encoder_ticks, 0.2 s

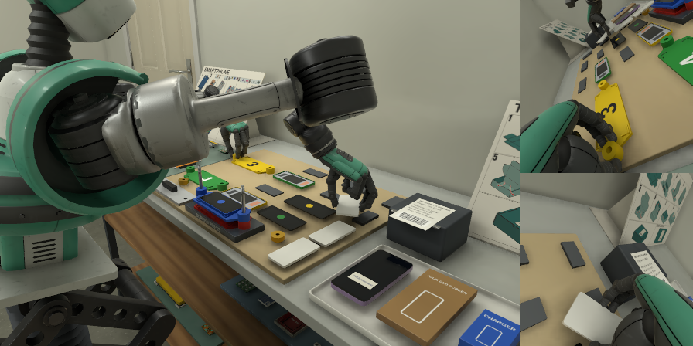R joints 118 38 -121 100 66 -85 121, 568 -222 50, 1 0 -100, 55 -83 1, 44, tips 15 16 124, 24 74 125, 7 75 125, -10 42 56, -22 42 51. L joints 83 37 -68 36 120 -85 -91, 629 289 32, 2 -17 -98, -12 98 -17, 20, tips 16 -27 125, 24 -62 126, 6 -64 125, -10 -41 66, -21 -39 59. Torso joints 193. Base. Camera -77 -699 437, 59 72 -37, 77 -64 -3
3388,2481,670,3188,2800,1075,3428,44,15,16,124,24,74,125,7,75,125,-10,42,56,-22,42,51,2996,2474,1278,2452,3413,1086,1012,20,16,-27,125,24,-62,126,6,-64,125,-10,-41,66,-21,-39,59,193,0,0,2048

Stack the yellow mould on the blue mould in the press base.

3409,2504,676,3306,2772,1076,3417,29,16,28,122,23,68,124,7,68,123,-10,42,56,-21,41,52,2996,2474,1278,2452,3413,1086,1012,5,15,-30,125,23,-59,125,6,-60,125,-10,-41,66,-21,-39,59,193,0,0,2048
